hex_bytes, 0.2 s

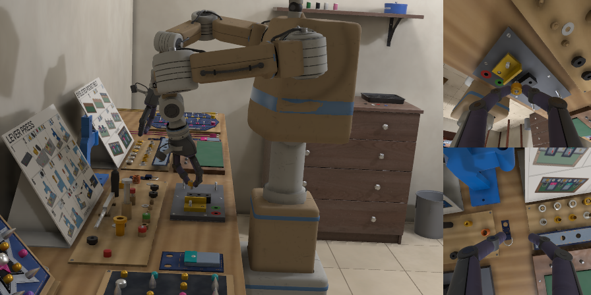R -239 415 1831, -28 96 1, 17 4 98, 38, tips 0 -28 145, 0 27 146. L -60 476 1496, 24 94 25, -74 1 68, 15, tips 0 15 146, 0 -16 146. Base. Camera 562, 1 24 97, 100 -5 0

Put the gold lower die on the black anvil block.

800807802800800800B2D8008008008008008006A28958D87FE80F82EFEE800800800800800800800800800
